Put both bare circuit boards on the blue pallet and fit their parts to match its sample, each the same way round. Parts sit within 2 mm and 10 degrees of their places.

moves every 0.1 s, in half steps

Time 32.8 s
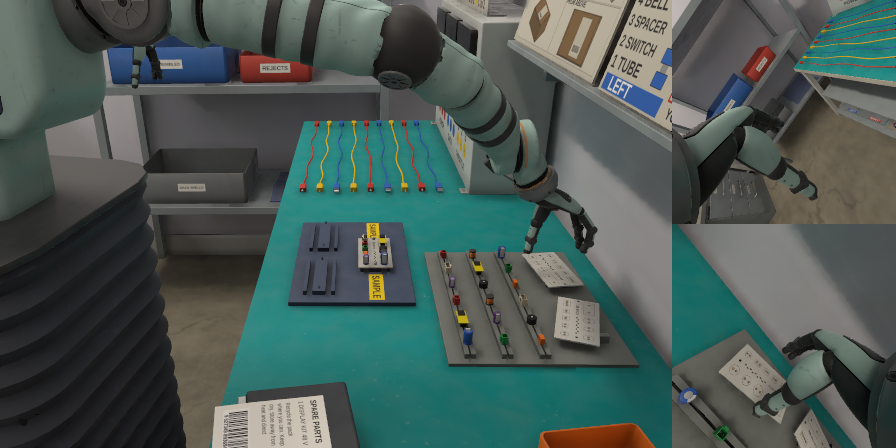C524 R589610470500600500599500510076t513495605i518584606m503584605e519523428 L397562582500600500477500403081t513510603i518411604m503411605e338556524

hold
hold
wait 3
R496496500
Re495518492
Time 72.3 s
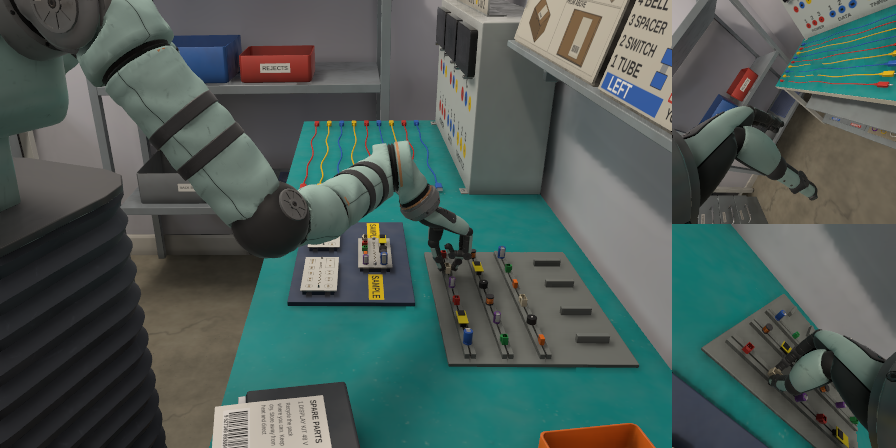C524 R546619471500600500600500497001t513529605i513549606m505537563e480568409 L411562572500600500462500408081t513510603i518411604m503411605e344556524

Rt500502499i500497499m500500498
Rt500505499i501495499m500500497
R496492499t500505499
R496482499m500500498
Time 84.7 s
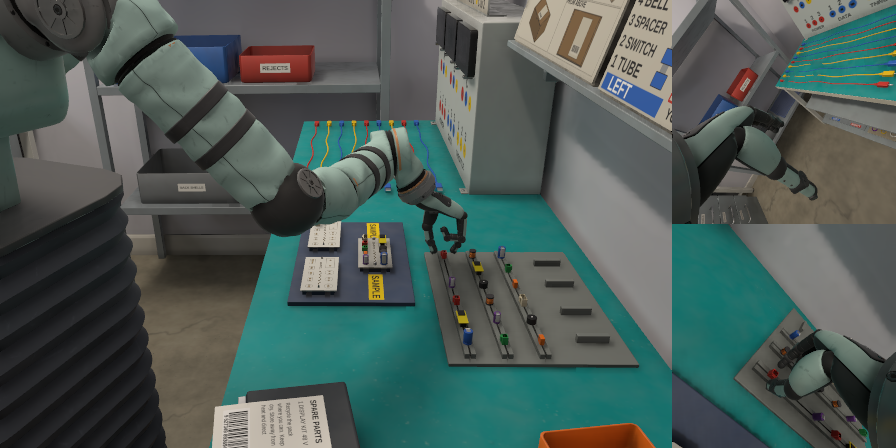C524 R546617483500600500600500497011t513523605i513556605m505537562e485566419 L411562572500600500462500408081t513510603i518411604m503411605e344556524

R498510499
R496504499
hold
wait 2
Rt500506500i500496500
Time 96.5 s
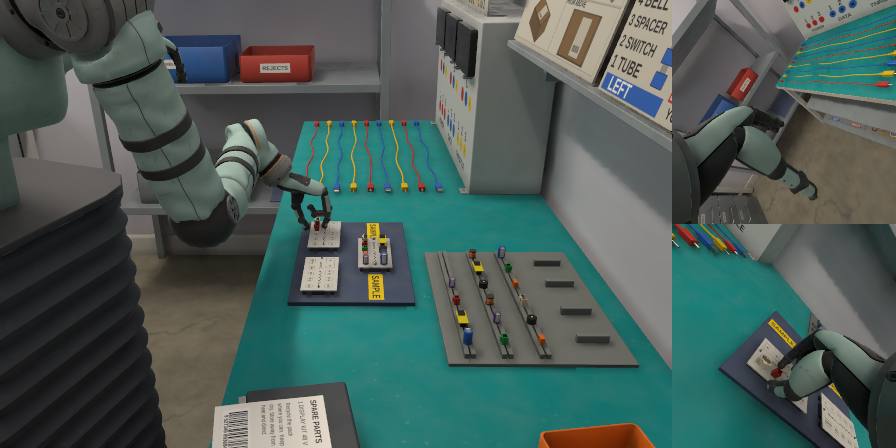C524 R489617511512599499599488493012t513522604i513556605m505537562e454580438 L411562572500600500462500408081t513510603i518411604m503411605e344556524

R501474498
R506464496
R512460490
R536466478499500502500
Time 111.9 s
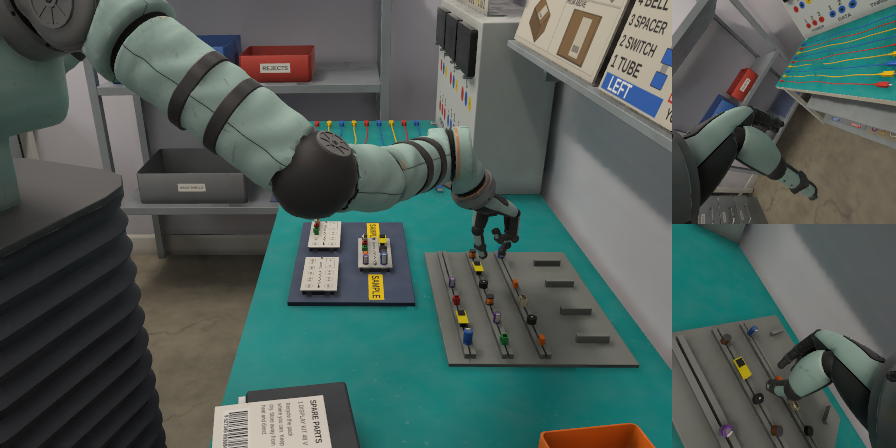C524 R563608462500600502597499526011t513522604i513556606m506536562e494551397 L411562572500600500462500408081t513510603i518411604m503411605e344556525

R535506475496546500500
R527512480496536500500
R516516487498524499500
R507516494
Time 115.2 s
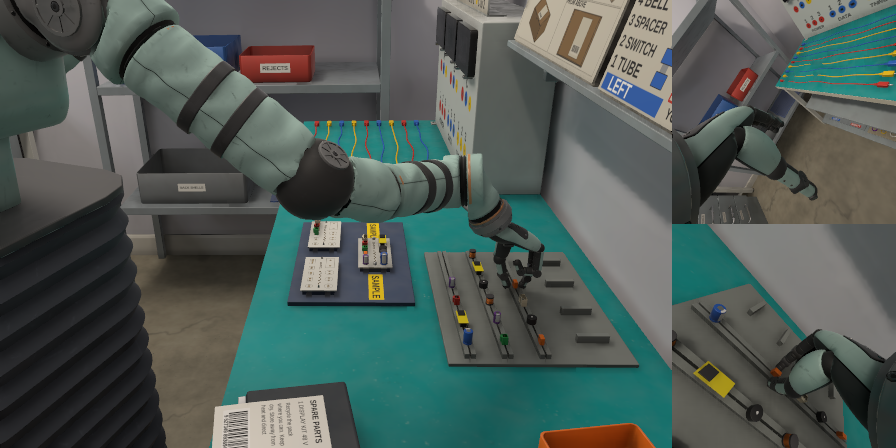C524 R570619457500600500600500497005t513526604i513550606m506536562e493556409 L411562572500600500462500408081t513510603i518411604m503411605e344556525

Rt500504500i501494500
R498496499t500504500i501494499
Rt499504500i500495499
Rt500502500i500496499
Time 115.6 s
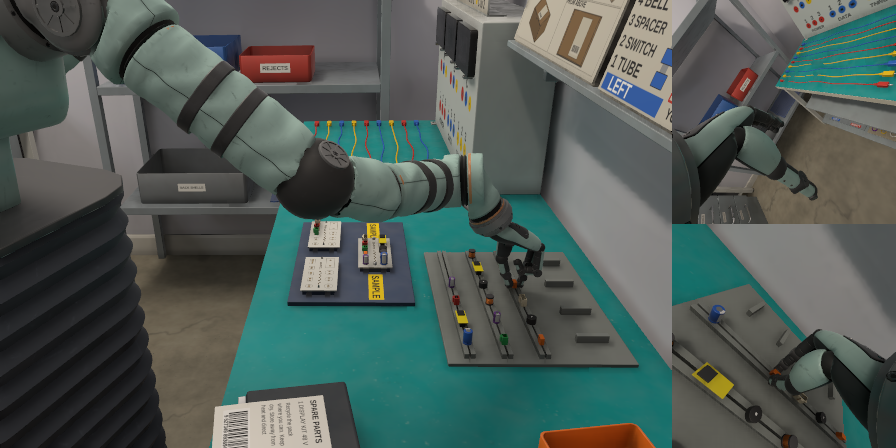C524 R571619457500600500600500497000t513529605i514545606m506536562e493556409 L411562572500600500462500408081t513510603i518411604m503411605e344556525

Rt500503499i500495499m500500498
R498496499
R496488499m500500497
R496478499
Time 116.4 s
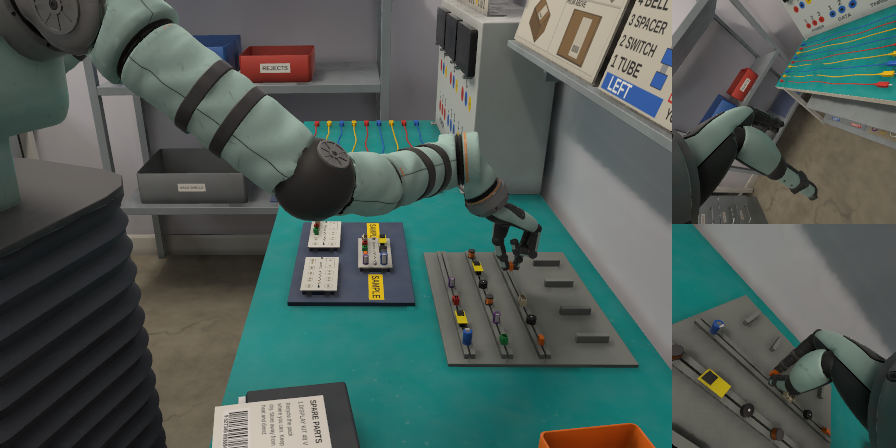C524 R567611459500600500600500497000t512529605i514544606m506536559e493555405 L411562572500600500462500408081t513510603i518411604m503411605e344556525

R426478538
R409490549e476528501
R402496555e472532511
R399496556e467538519
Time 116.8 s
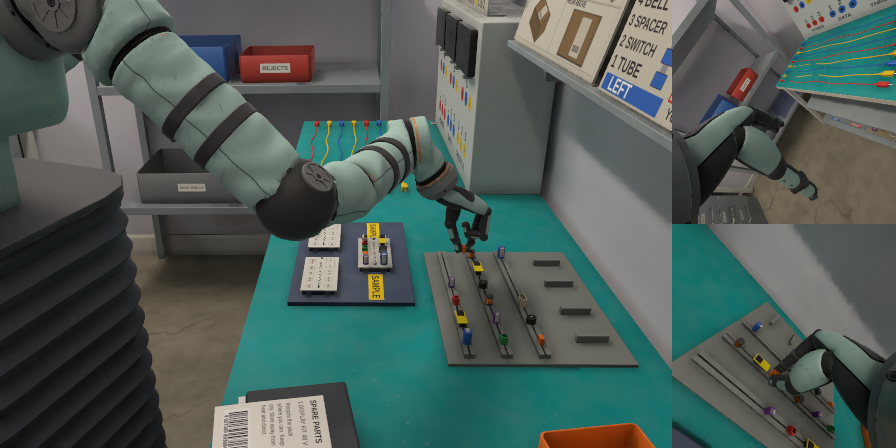C524 R549608469501600500600499497000t512529605i514544606m506536559e487561404 L411562572500600500462500408081t513510603i518411604m503411605e344556525

R398496555e464540527
R398498555e461540534
R400498554e457540539
R400498554e453540544
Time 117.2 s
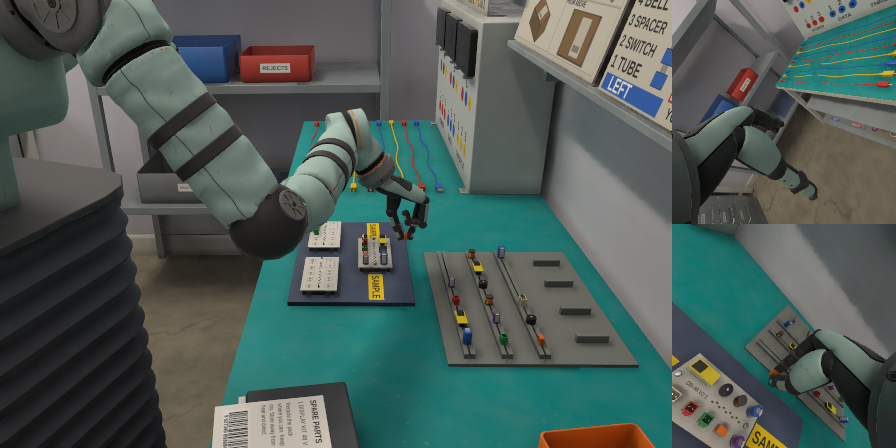C524 R527608481501600500600499497000t512529605i514544606m506536559e478570410 L411562572500600500462500408081t513510603i518411604m503411605e344556524

R399498556e449538549
R400498554e448534553
R403496551e446528552
R411498547e447522548
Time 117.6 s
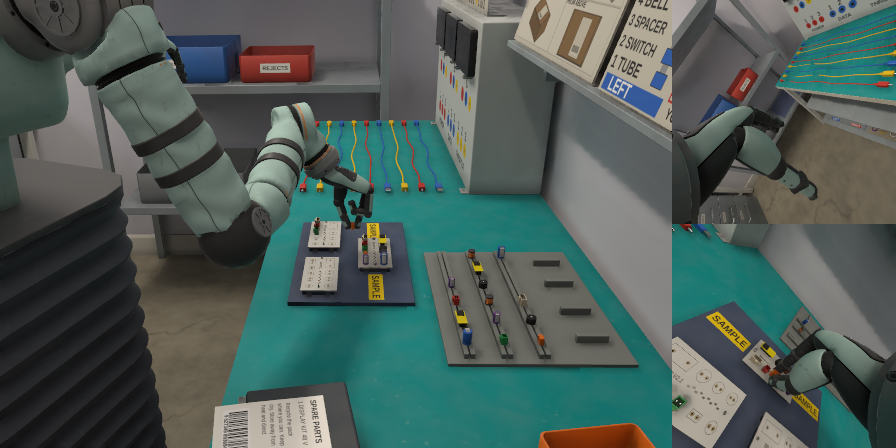C524 R507608491500600500600500497000t512529605i514544606m506536559e466578421 L411562572500600500462500408081t513510603i518411604m503411605e344556524

R424502542e456516543
R438510532e466510532
R460518521e482506519
R477526510e495502507
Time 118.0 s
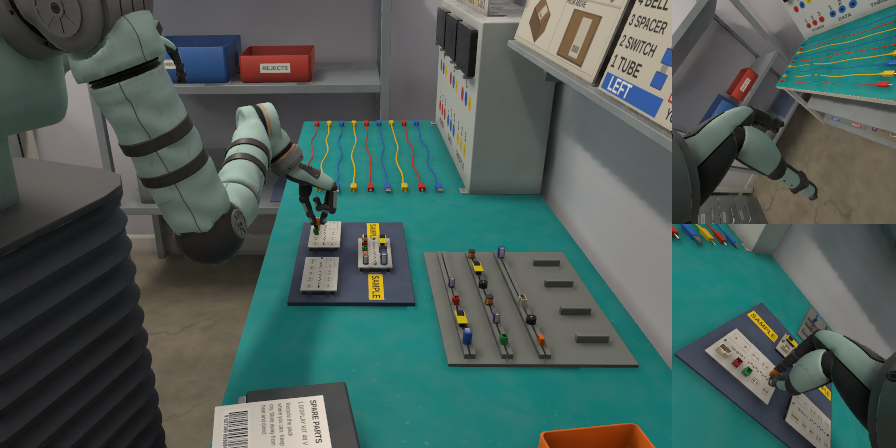C524 R492610500500600500600500497000t512529605i514544606m506536559e458581427 L411562572500600500462500408081t513510603i518411604m503411605e344556524

R490524503
R498516499
R499508497
hold
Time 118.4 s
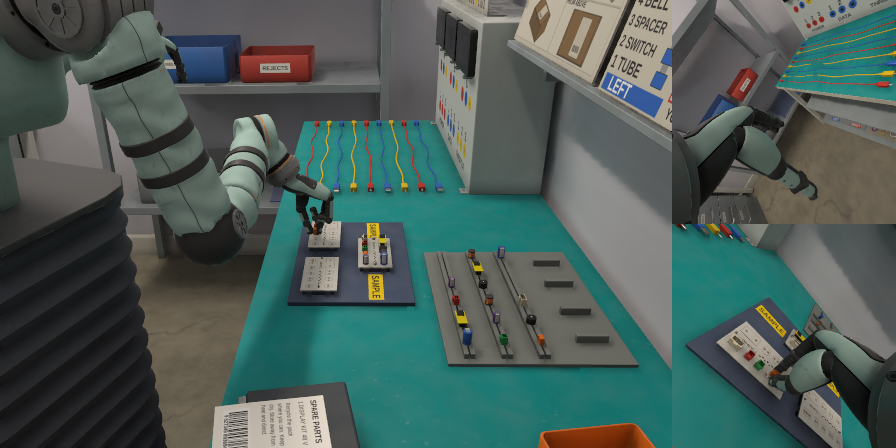C524 R490615501500600500600500497000t512529605i514544606m506536559e459581427 L411562572500600500462500408081t513510603i518411604m503411605e344556524

hold
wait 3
R501498498
hold
hold
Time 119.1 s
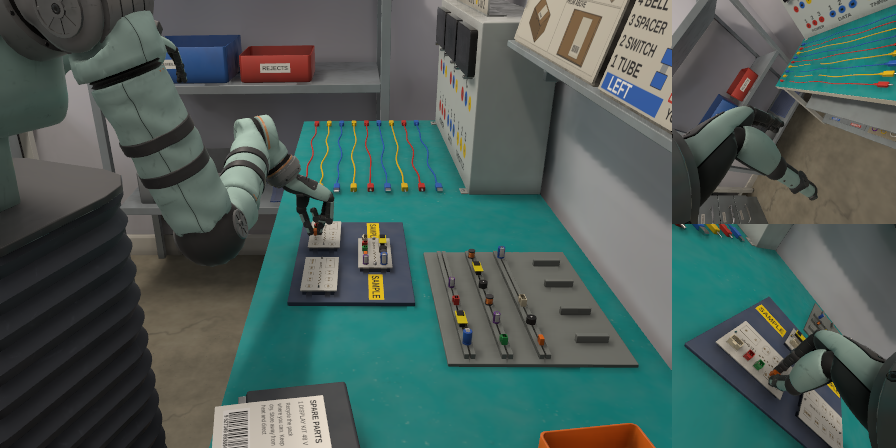C524 R490615501500600500600500497000t512529605i514544606m506536559e459581427 L411562572500600500462500408081t513510603i518411604m503411605e344556524

R498496499
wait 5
R500498500502506501500
R500500500504510501500
hold
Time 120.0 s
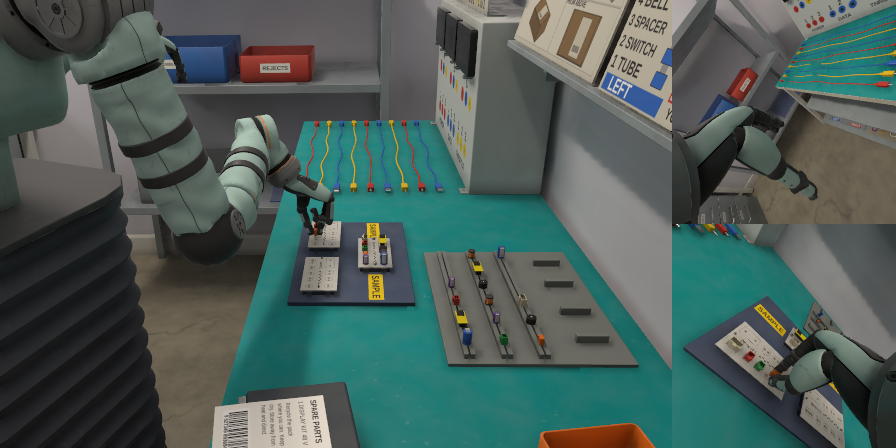C524 R490616501500600501600500494000t512529605i514544606m506536559e458581428 L411562572500600500462500408081t513510603i518411604m503411605e344556524

R498500499503502499500
hold
R500500500
R500500500
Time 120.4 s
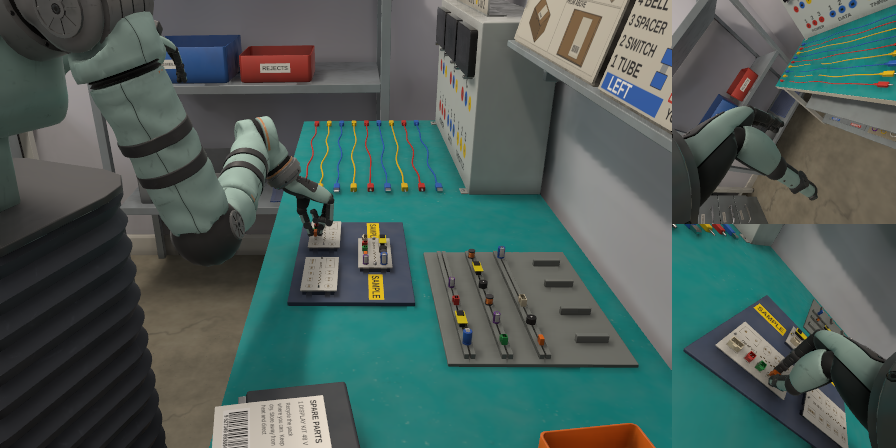C524 R490616501500600503600500492000t512529605i514544606m506536559e458581427 L411562572500600500462500408081t513510603i518411604m503411605e344556524

R499500497
R499500497
R498500499
hold
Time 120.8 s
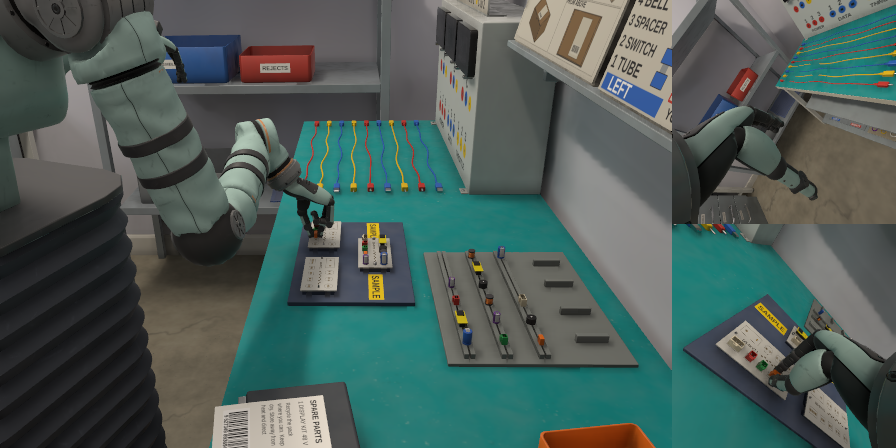C524 R490617501500600503600500492000t512529605i514544606m506536559e458581427 L411562572500600500462500408081t513510603i518411604m503411605e344556524

hold
hold
hold
hold
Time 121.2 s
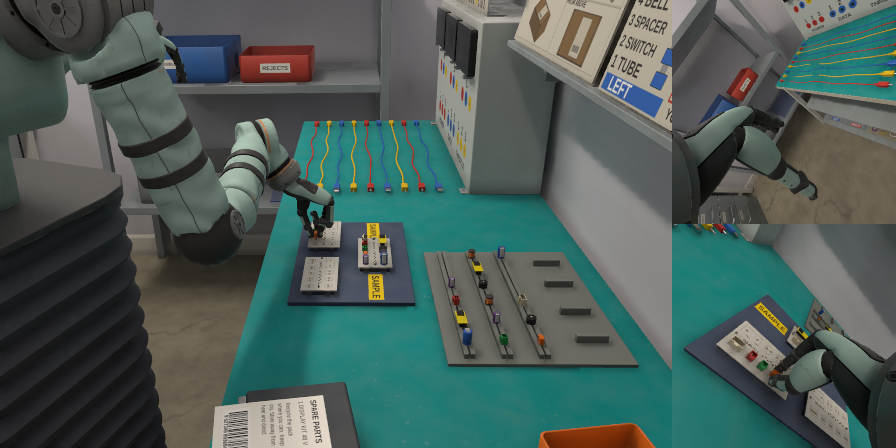C524 R490617501500600503600500492000t512529605i514544606m506536559e458581427 L411562572500600500462500408081t513510603i518411604m503411605e344556524

R499500497
hold
hold
R498498499
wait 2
Rt501503499i500497499m500500499
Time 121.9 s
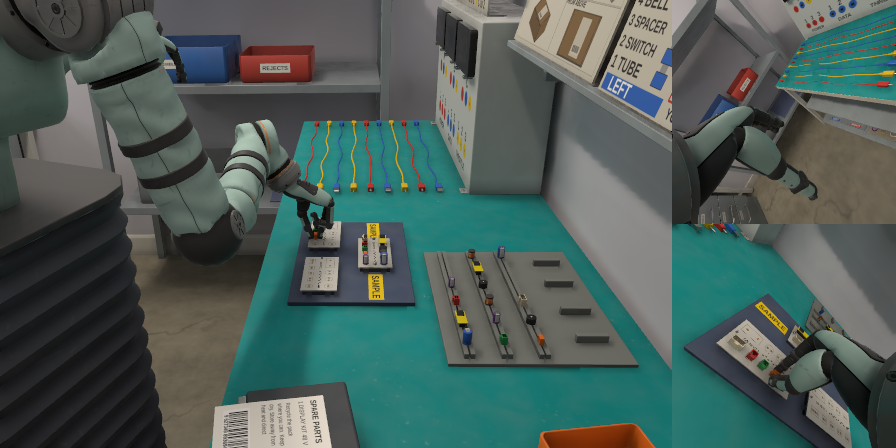C524 R490618501500600503600500492000t512529605i514544606m506536559e458581427 L411562572500600500462500408081t513510603i518411604m503411605e344556524

Rt500501500i500499500
Rt500499500i500501500m500500501
Rt500498500i500501500m500500501
Rt500498500i500502500
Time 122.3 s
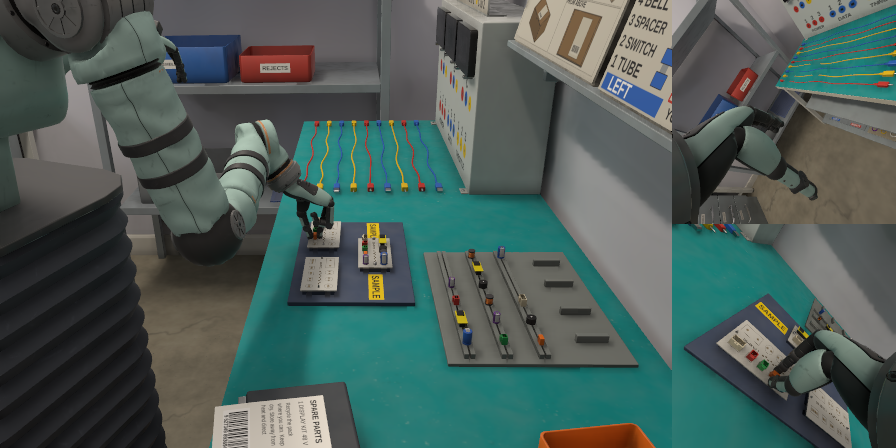C524 R490618501500600503600500492001t512527605i514544606m506536559e458581427 L411562572500600500462500408081t513510603i518411604m503411605e344556524

Rt500498500i499504500
Rt500495500i499510500
Rt500492499i498520499m500500502
Rt501495500i499515499
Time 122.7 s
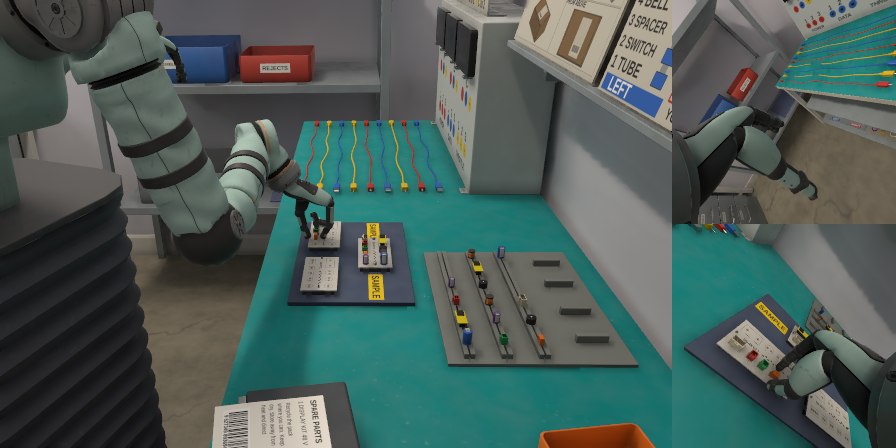C524 R490618501500600503600500492012t512521605i513555605m506536560e458581427 L411562572500600500462500408081t513510603i518411604m503411605e344556524

Rt500499500i499508499
Rt500502500i500499500m500500501
R499486497i500497500
R499476497m500500501
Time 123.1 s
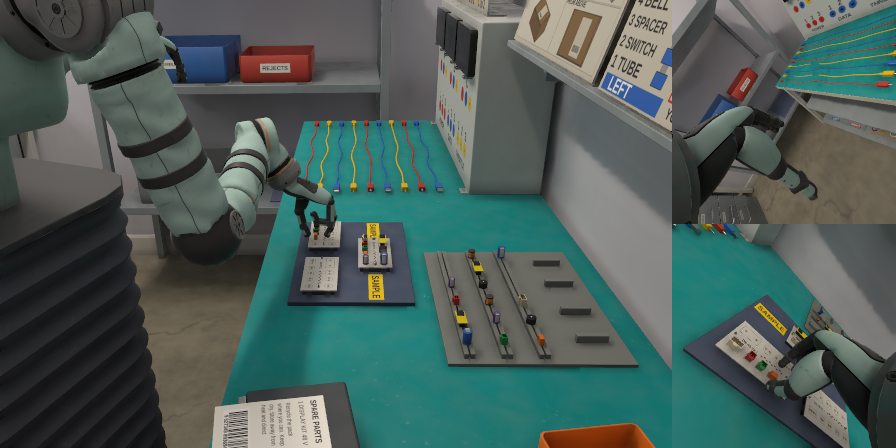C524 R490616501500600503600500492012t513522605i513558605m506536562e458581427 L411562572500600500462500408081t513510603i518411604m503411605e344556524

R501466496i500498500
R507460492e503498503
R525466480
R544474463
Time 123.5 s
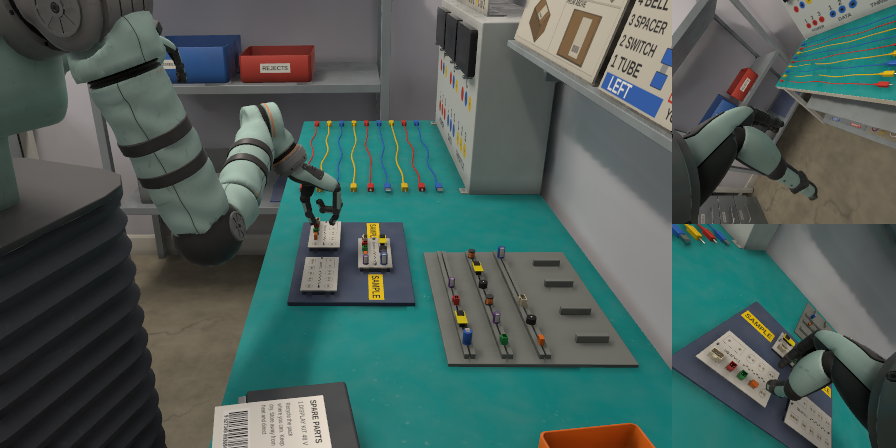C524 R495609498500600503600500492011t512522604i513556605m506536562e458581426 L411562572500600500462500408081t513510603i518411604m503411605e344556524

R563484447498498499500
R576492437e551480445
R581496434498498499500e558472439
R583498433
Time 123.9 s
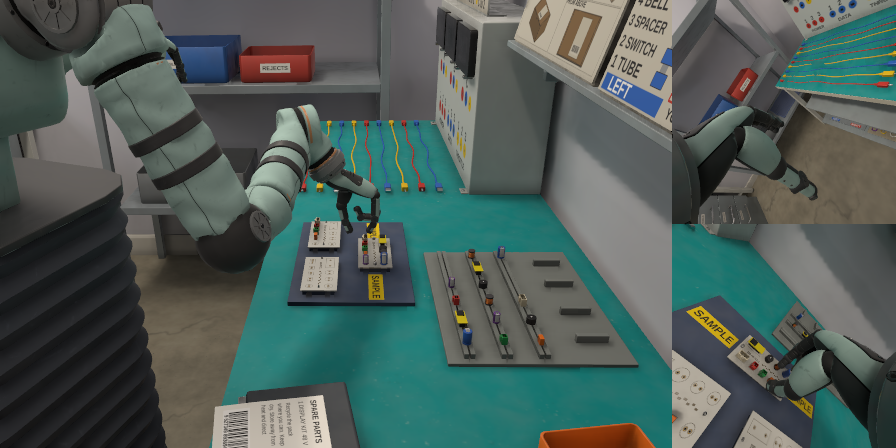C524 R512608484500600501600500494011t512522604i513556605m506536562e468577415 L411562572500600500462500408081t513510603i518411604m503411605e344556524

R584496431500498500500
R581496433500498500500
R579496434498498499500e543458448
R578496436e542456452
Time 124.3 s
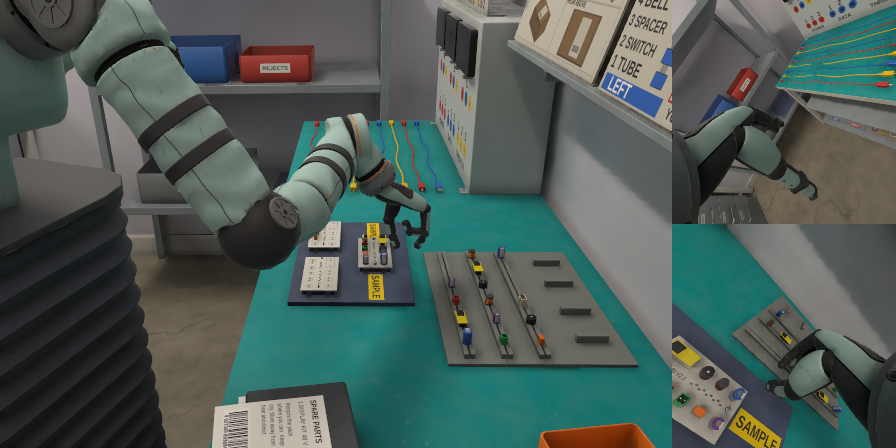C524 R529608472499600501600501495011t512522604i513556605m506536562e478569402 L411562572500600500462500408081t513510603i518411604m503411605e344556524

R569496443
R557500451500498500500
R545504461
R535508470499500497500
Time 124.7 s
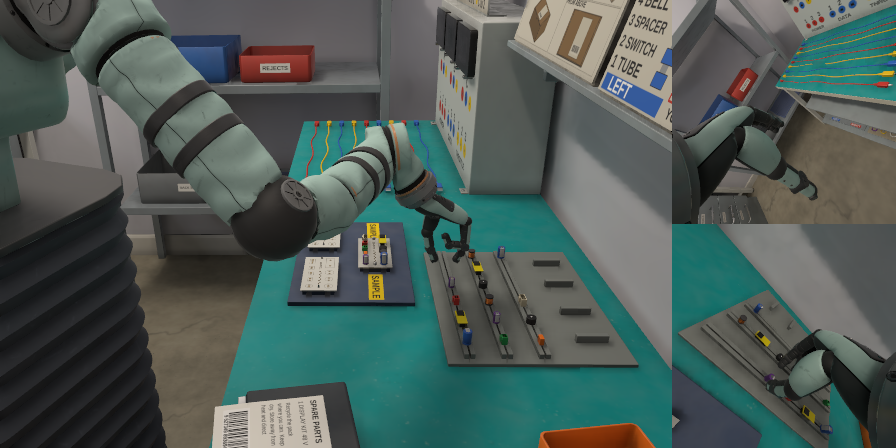C524 R544609460499600500600501496011t512522604i513556605m506536562e483562395 L411562572500600500462500408081t513510603i518411604m503411605e344556525

R520510482499500497500
R506510490
R500506496
hold
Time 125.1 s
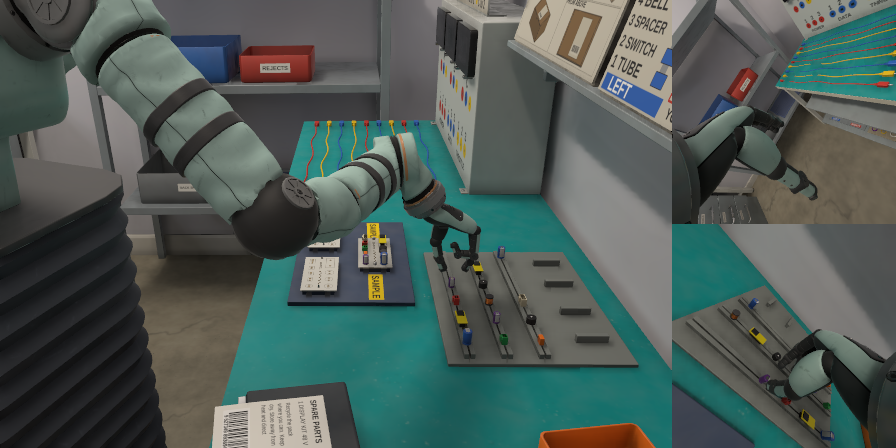C524 R546612458500600500600500497011t512522604i513556605m506536562e484561394 L411562572500600500462500408081t513510603i518411604m503411605e344556525

hold
hold
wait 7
R496504500
R496512500
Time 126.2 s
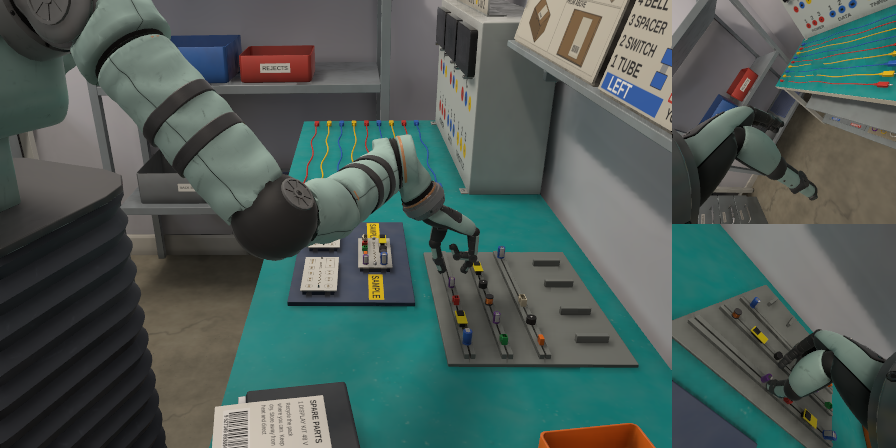C524 R545613458500600500600500497011t512522604i513556605m506536562e483561395 L411562572500600500462500408081t513510603i518411604m503411605e344556524

R496516499
R496518499
R496516499
R498510499
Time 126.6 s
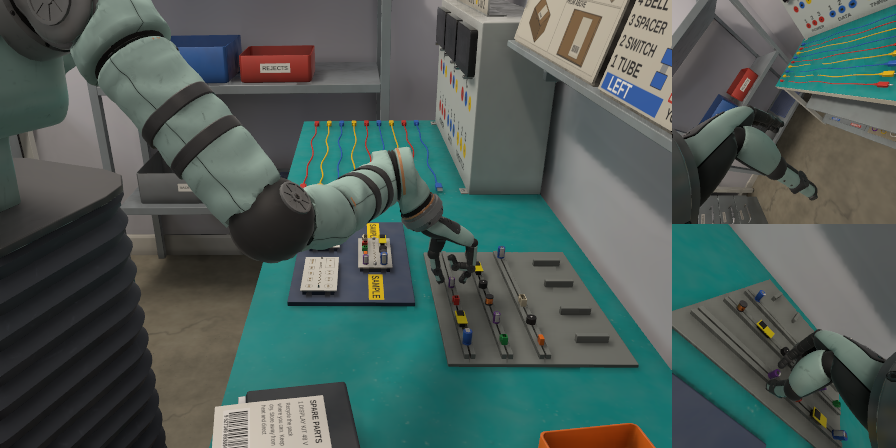C524 R545618458500600500600500497011t512522604i513556605m506536562e483563395 L411562572500600500462500408081t513510603i518411604m503411605e344556524

R498504499
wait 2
Rt500503500i500498500
Rt500505500i500496500
Ri500496500
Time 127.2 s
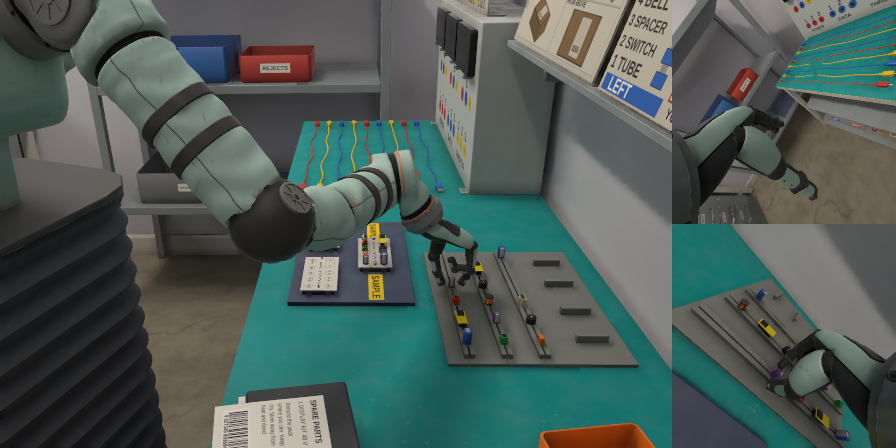C524 R545618458500600500600500497008t513524605i513555605m506536562e482563396 L411562572500600500462500408081t513510603i518411604m503411605e344556524

R500496500t500505500i500495500
Rt500504500i500495500
Rt500504500i501495500
Rt500505500i501495500
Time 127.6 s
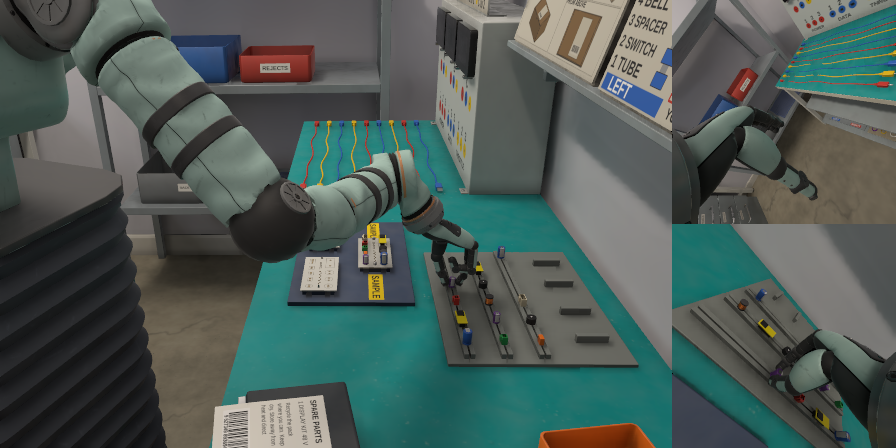C524 R546618458500600500600500497001t513529605i513550606m506536562e483563396 L411562572500600500462500408081t513510603i518411604m503411605e344556524

Rt500502499i500498499
R496494499t500501499m500500499
R496486499
R496478499
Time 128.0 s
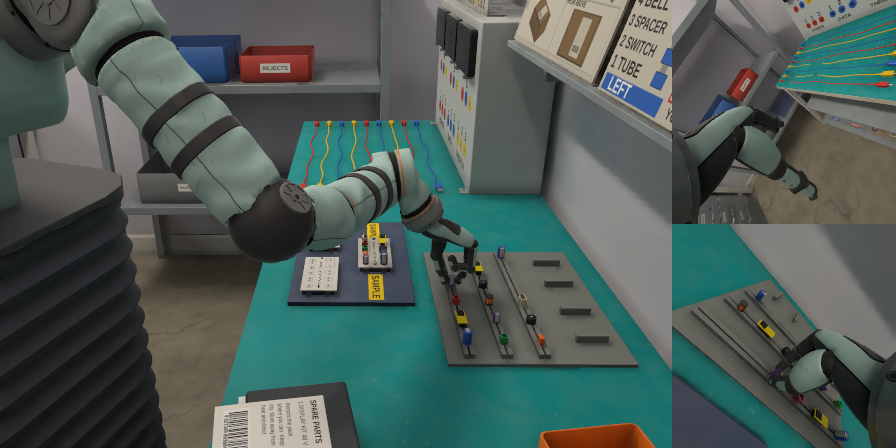C524 R545617458500600500600500497001t513529604i513549605m506536562e483563396 L411562572500600500462500408081t513510603i518411604m503411605e344556524

R496466500i500499500m500500499e508490495
R490456505
R469458518
R449466534
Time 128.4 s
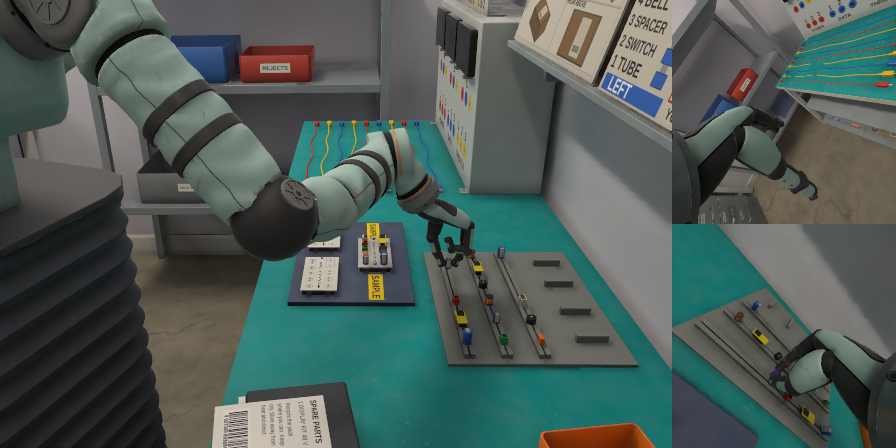C524 R542610460500600500600500497001t513529604i513549605m506536561e483562395 L411562572500600500462500408081t513510603i518411604m503411605e344556524

R428480549
R413492559e472536539
R407496563e468538545
R405496564e460542553
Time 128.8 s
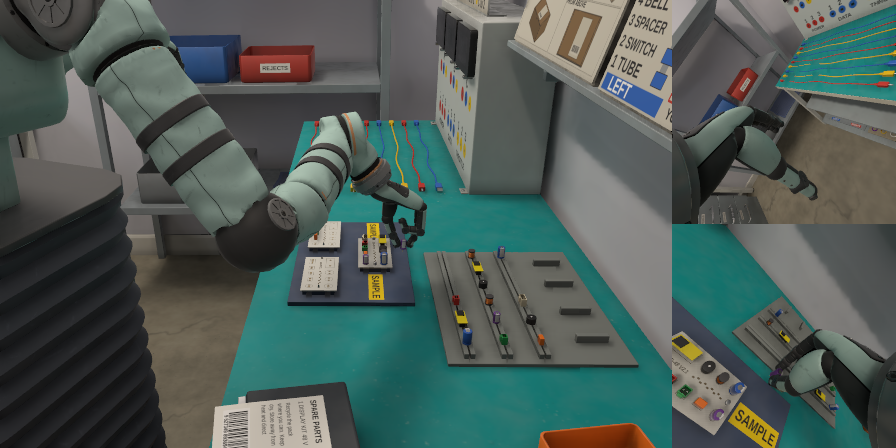C524 R524607473500600500600500496001t513529604i513549605m506536561e476570402 L411562572500600500462500408081t513510603i518411604m503411605e344556524

R405498564e454542559
R405498564e450538562
R408496561t501502500e450532562
R416498558e452526559
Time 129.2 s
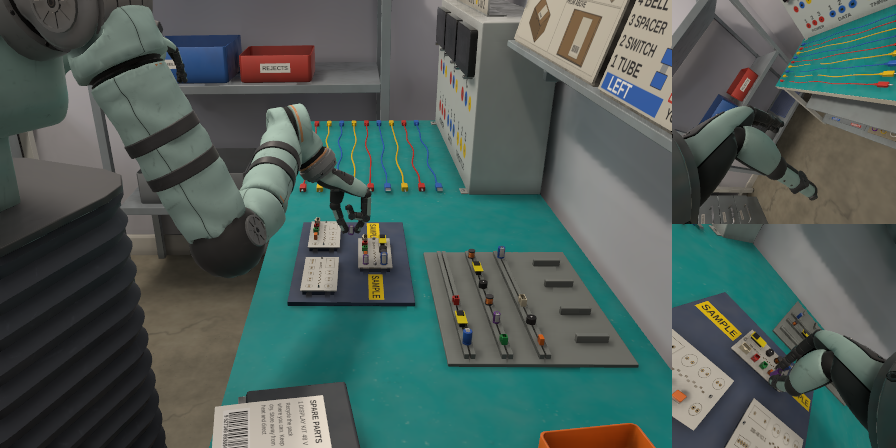C524 R504607487500600500600500496001t513529604i513549605m506536561e465578415 L411562572500600500462500408081t513510603i518411604m503411605e344556524

R428502549e457518550
R440510539e466512538
R461520524e483506521
R479526511e497500507
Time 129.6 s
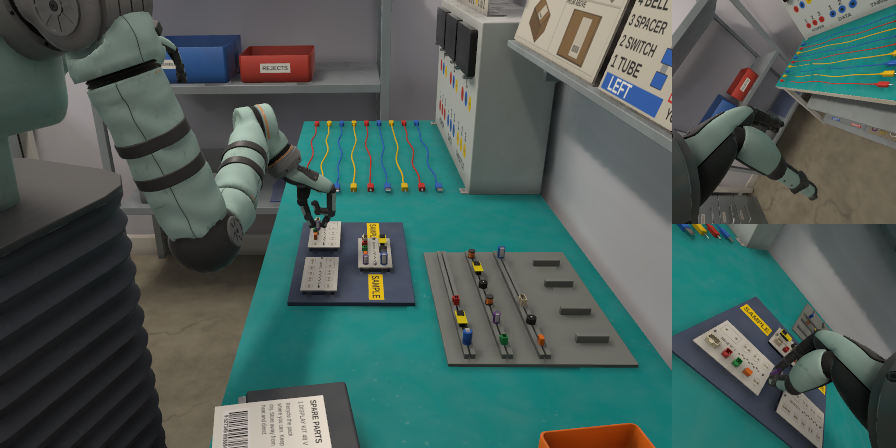C524 R491610496501600500600499496001t513529605i513549605m506536561e458581423 L411562572500600500462500408081t513510603i518411604m503411605e344556524

R492522505t500501499
R498516499
R499508497
hold
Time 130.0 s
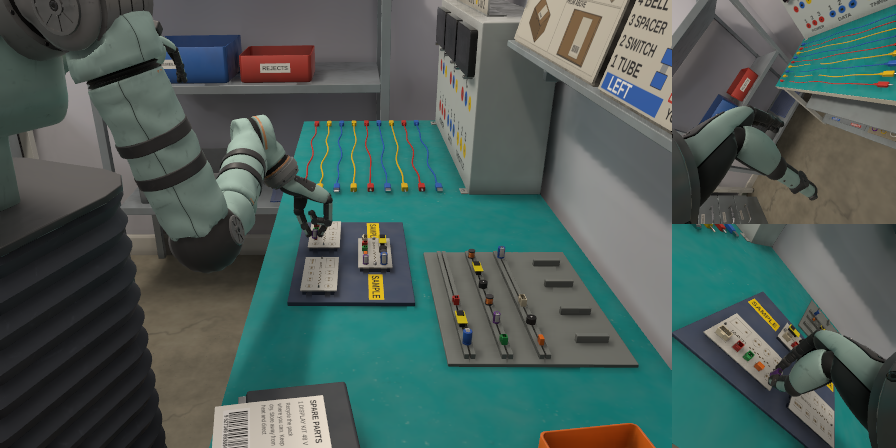C524 R490614496500600500600500497001t513529604i513549605m506536561e458581423 L411562572500600500462500408081t513510603i518411604m503411605e344556524

hold
hold
hold
hold
R496498499501500492500
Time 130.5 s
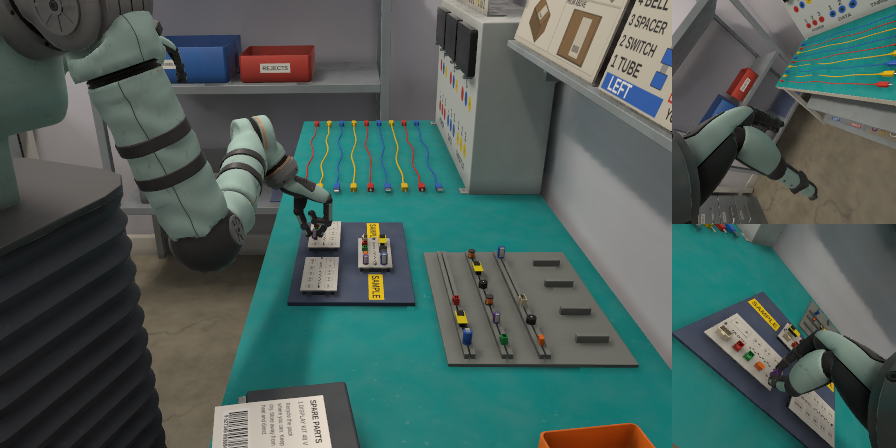C524 R490615496500600500600500497001t513529604i513549605m506536561e458581423 L411562572500600500462500408081t513510603i518411604m503411605e344556524

R494500498502500484500t499501500
R496500499501500485500
R496500499499502491500
R496500499500502496500t500502500
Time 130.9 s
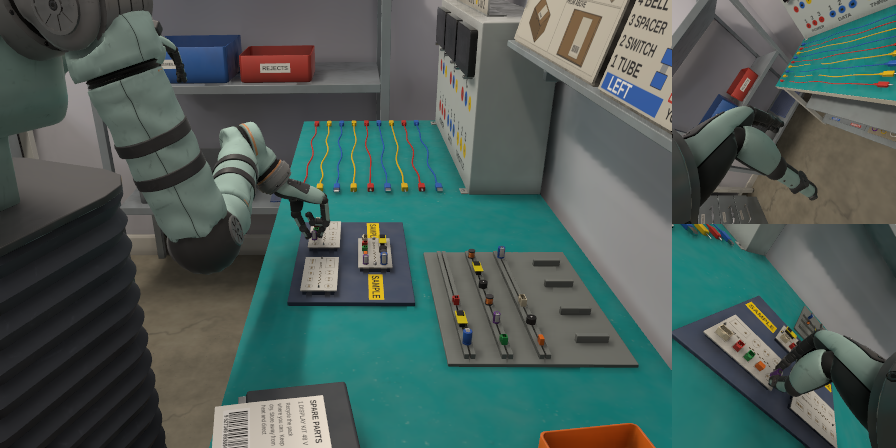C524 R489615496510599501599490496001t512529604i513549605m506536561e458581422 L411562572500600500462500408081t513510603i518411604m503411605e344556524

R498500499501500498500
R500500500
R499500497
R499500497
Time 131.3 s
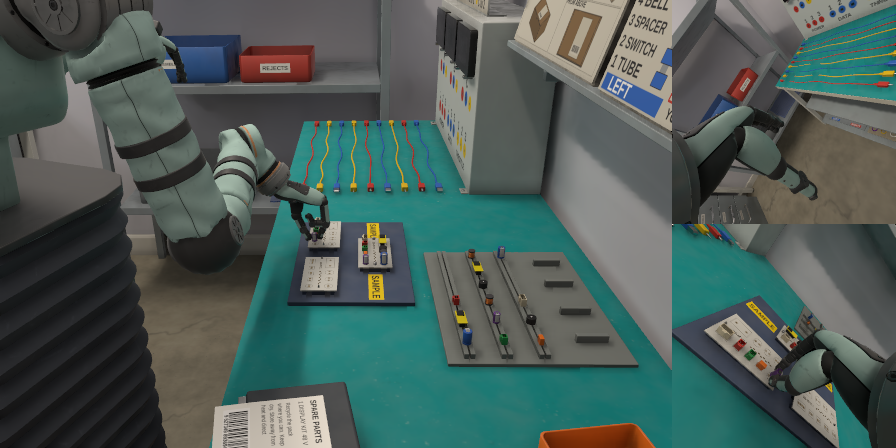C524 R489616496511599501599489496001t512529605i513549605m506536561e458581422 L411562572500600500462500408081t513510603i518411604m503411605e344556524

R498502499
R498504499
R498502499
R498500499
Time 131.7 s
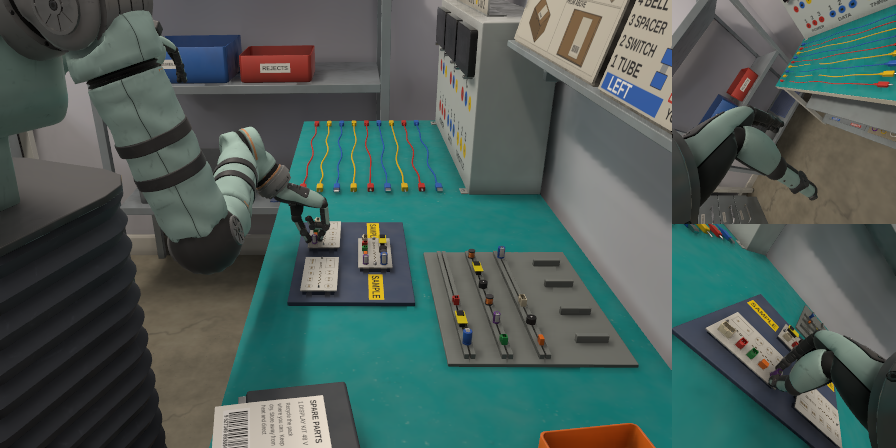C524 R489617496511599501599490496001t512529605i513549605m506536561e458581422 L411562572500600500462500408081t513510603i518411604m503411605e344556524

hold
hold
hold
Rt500501500i500499500
Rt500499500i500501500
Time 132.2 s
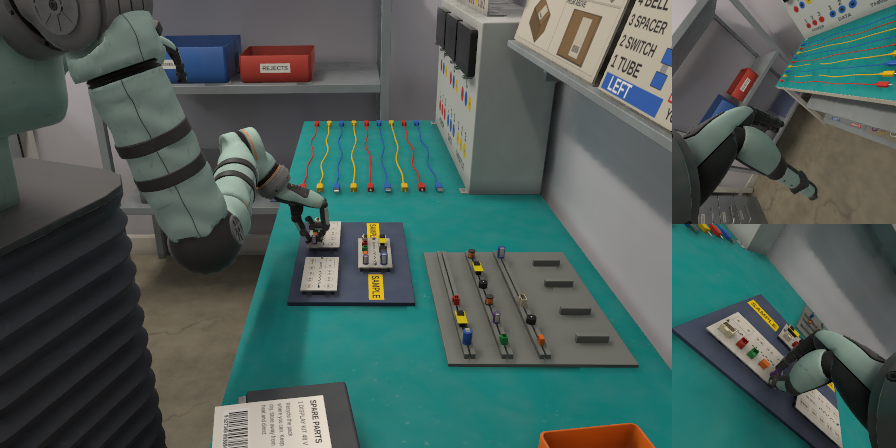C524 R489617496511599501599490496001t512529605i513550606m506536561e458581422 L411562572500600500462500408081t513510603i518411604m503411605e344556524

Rt500498500i500501500
Rt500498500i500502500
Rt500497500i499503500
Rt500495500i499506500m500500501
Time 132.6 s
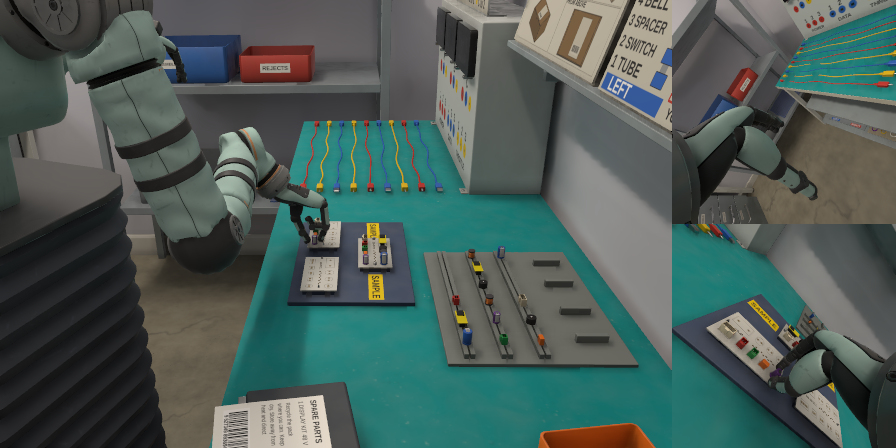C524 R489617496510599501599490496005t512526605i513552606m506536561e458581422 L411562572500600500462500408081t513510603i518411604m503411605e344556524

Ri500505500
hold
hold
R499496497
R499486497m499500501
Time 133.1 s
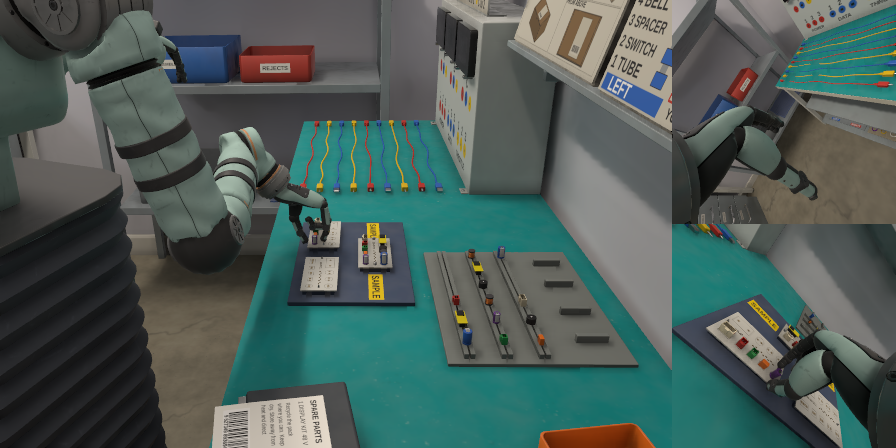C524 R489617496510599501599490496011t512523605i513556606m506536562e458581422 L411562572500600500462500408081t513510603i518411604m503411605e344556524

R501474498
R506466496
R517462489e510498497
R540466474499500502500e528492483
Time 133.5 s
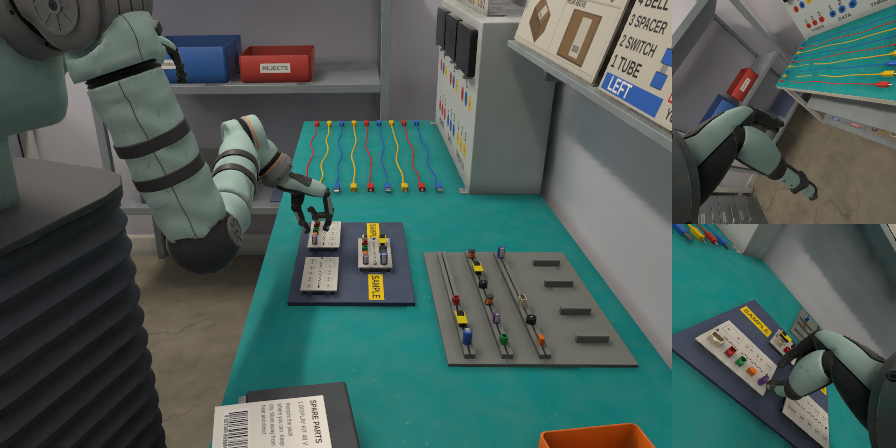C524 R491611495510599501599490496011t512523605i513556606m505536562e458581421 L411562572500600500462500408081t513510603i518411604m503411605e344556524

R564478460e542484469
R583488450501500503500e553476456
R594494444500500504500e560468450
R599496442499500504500e560462450
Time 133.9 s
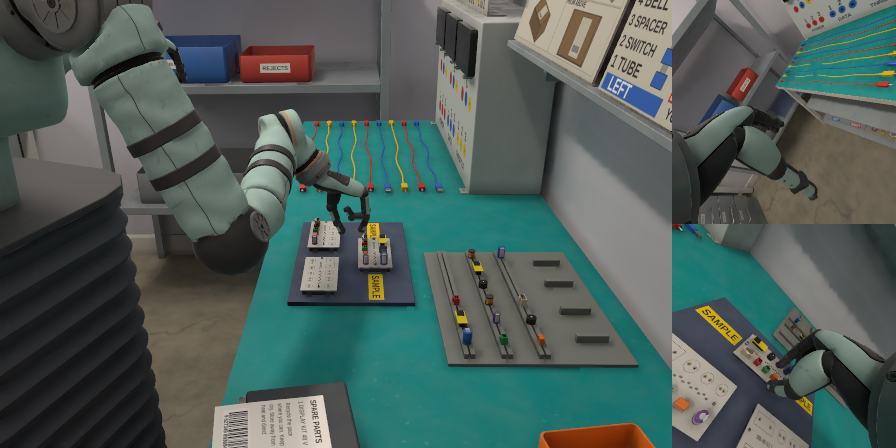C524 R509608485507600501600493496011t512523605i513556606m505536563e470576412 L411562572500600500462500408081t513510603i518411604m503411605e344556524

R599496442499500504500e556458453
R597496443500500504500e553456456
R597496443500500504500e548454458
R597494443e545452466
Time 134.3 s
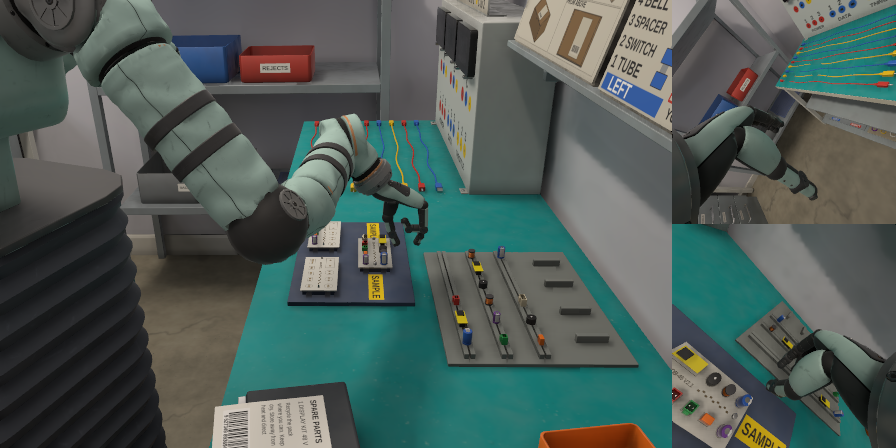C524 R532608473503600500600497496011t512523605i513556606m505536563e482566402 L411562572500600500462500408081t513510603i518411604m503411605e344556524

R595496442499500502500
R586496447501498503500
R575498456501498503500
R558506465499500502500
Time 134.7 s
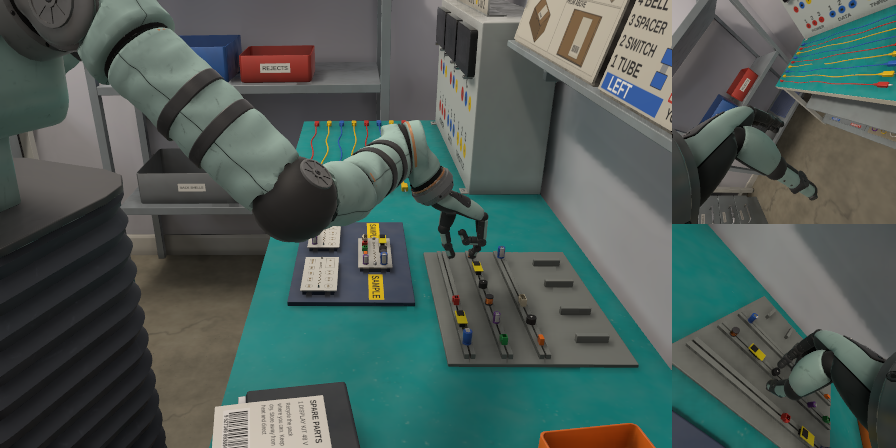C524 R551609462500600500600500497011t512523605i513556606m505536563e489557398 L411562572500600500462500408081t513510603i518411604m503411605e344556524

R542512473
R521514484500500500500
R507512494
R499506497
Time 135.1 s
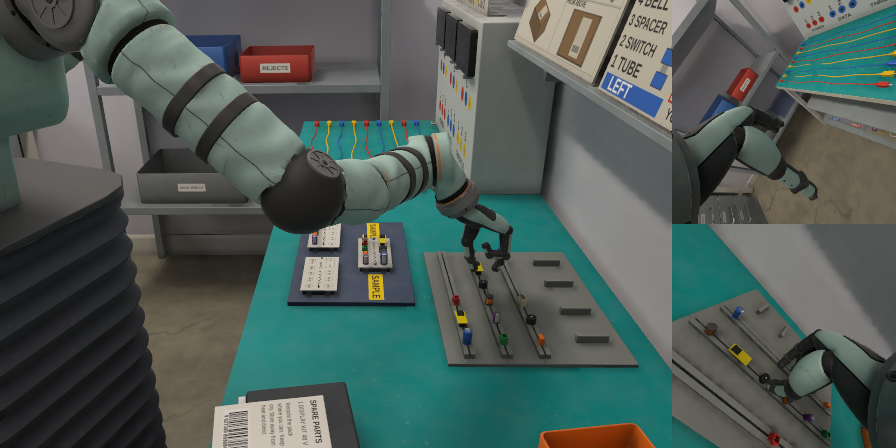C524 R558612458500600500600500497011t512523605i513556606m505536563e491556399 L411562572500600500462500408081t513510603i518411604m503411605e344556525

hold
hold
hold
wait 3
R498504499
